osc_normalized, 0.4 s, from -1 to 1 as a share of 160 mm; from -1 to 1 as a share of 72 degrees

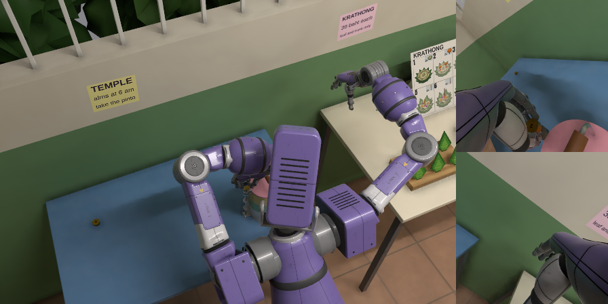R 544 -466 295, 0 0 -100, 100 0 0, 96, tips 15 -12 123, 21 106 124, 4 106 125, -13 107 122. L 391 -7 199, -1 0 -100, -48 -88 0, 18, tips 13 -31 123, 24 -64 124, 7 -66 125, -10 -43 56. Base. Camera -403 379 1502, 57 -23 -79, -40 -92 -2

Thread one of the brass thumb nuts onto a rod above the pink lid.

[0.000, 0.000, 0.000, 0.000, 0.000, 0.000, -1.00, 0.000, 0.000, 0.000, 0.000, 0.000, 0.000, 0.000, 0.000, 0.000, 0.000, 0.000, 0.000, 0.001, 0.005, -0.015, 0.000, 0.000, 0.000, 0.93, 0.009, -0.004, -0.004, 0.000, 0.000, 0.000, 0.000, 0.000, 0.000, 0.000, 0.000, 0.000, 0.000, 0.000, 0.000]
